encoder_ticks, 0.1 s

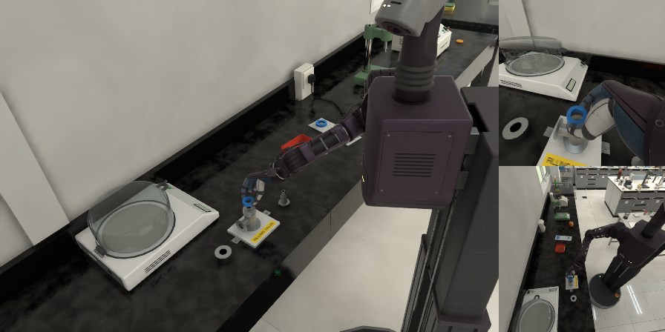R joints -2 51 -32 113 0 -46 107, 443 -220 123, 36 46 -81, 80 -60 0, 20, tips 13 16 104, 12 61 105, 5 37 56, -8 35 49, -18 35 45. Torso joints 840. Base. Camera 181 689 970, 21 -77 -60, -98 -18 -10
2020,2625,1689,3333,2043,1530,3267,20,13,16,104,12,61,105,5,37,56,-8,35,49,-18,35,45,840,0,0,2048

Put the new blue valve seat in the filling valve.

2017,2605,1687,3300,2026,1555,3265,5,13,22,103,14,56,104,5,37,56,-8,35,49,-18,35,44,840,0,0,2048
